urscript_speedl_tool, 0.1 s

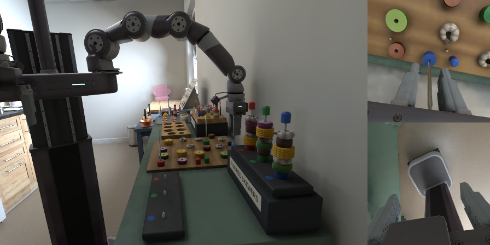R -423 87 451, 0 100 0, -94 0 -34, 94. L 198 225 774, 0 100 0, -10 0 100, 30. Base. Camera 317, -1 23 97, 100 4 0

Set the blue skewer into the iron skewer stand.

speedl(in_tool([0.000, 0.000, 0.000, 0.00, 0.00, 0.00]), a=5) # right
rq_move(0) # right
speedl(in_tool([-0.003, 0.002, -0.004, 0.00, 0.00, 0.00]), a=5) # left
rq_move(254) # left
set_base([0.000, 0.000, 0.00])
